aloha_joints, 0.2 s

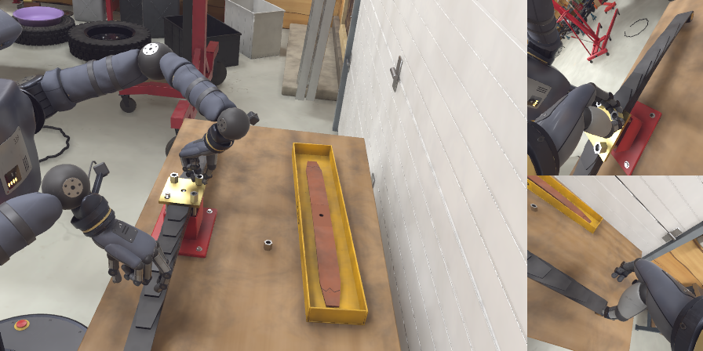R joints 96 70 -73 121 -105 85 -129, 493 -286 200, 0 0 -100, 100 0 0, 61, tips 15 9 125, 24 85 126, 6 85 126, -10 40 66, -22 39 60. L joints 112 15 -117 68 129 -115 -164, 519 152 148, -1 -1 -100, 87 -50 0, 10, tips 16 -33 124, 24 -56 125, 6 -60 125, -10 -43 56, -22 -42 51. Torso joints 595. Base. Camera 731 -982 892, -4 85 -53, 99 10 8
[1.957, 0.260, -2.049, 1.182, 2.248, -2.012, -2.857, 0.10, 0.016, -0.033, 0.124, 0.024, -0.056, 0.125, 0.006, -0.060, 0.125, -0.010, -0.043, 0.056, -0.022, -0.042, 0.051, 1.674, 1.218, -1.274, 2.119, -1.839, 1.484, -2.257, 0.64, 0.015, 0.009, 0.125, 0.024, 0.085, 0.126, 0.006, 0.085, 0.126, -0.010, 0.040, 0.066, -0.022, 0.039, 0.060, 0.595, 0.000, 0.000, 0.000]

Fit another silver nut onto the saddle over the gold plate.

[1.958, 0.255, -2.052, 1.182, 2.251, -2.012, -2.842, 0.00, 0.013, -0.047, 0.119, 0.023, -0.052, 0.124, 0.005, -0.051, 0.122, -0.011, -0.043, 0.055, -0.022, -0.042, 0.050, 1.674, 1.220, -1.273, 2.120, -1.838, 1.483, -2.258, 0.64, 0.015, 0.009, 0.125, 0.024, 0.085, 0.126, 0.006, 0.085, 0.126, -0.010, 0.040, 0.066, -0.021, 0.039, 0.059, 0.595, 0.000, 0.000, 0.000]
